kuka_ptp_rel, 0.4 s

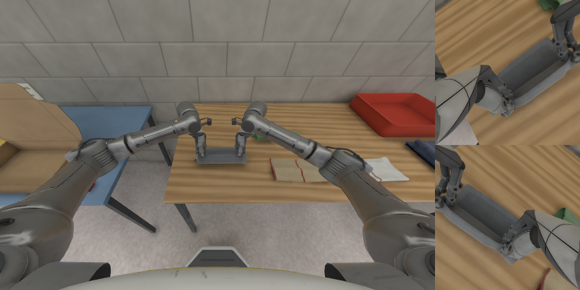R joints 48 35 -49 101 63 -93 60, 583 -107 66, -59 9 -80, 81 11 -58, 0, tips 17 39 135, 24 55 136, 8 56 134, -11 51 129. L joints 53 35 -57 100 66 -88 65, 583 74 64, -59 -10 -80, -81 11 58, 2, tips 16 -37 136, 25 -53 135, 6 -57 135, -11 -47 129. Torso joints 748. Base. Head 0 49. Camera 135 0 644, 66 0 -75, 0 -100 0

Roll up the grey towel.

R: PTP_REL {A1 5.14, A2 -4.34, A3 -0.13, A4 -14.68, A5 9.21, A6 -4.47, A7 -7.23}
R: GRIP(0.0)
R: SET_thumb({thumb_x 0.0, thumb_y 0.1, thumb_z 1.0})
L: PTP_REL {A1 4.78, A2 -4.70, A3 -0.22, A4 -15.12, A5 10.83, A6 -4.09, A7 -8.71}
L: GRIP(0.0)
L: SET_thumb({thumb_x 0.8, thumb_y -1.0, thumb_z 0.4})
